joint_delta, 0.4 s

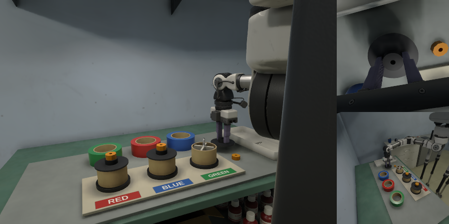R joints 76 90 -92 91 -91 88 -71, 717 -285 857, 0 0 -100, -100 7 0, 35. Torso joints 616. Base. Camera 87 255 1140, 88 -42 -21, -44 -90 -4

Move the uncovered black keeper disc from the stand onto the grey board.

R495480479481478476488465 B500500500
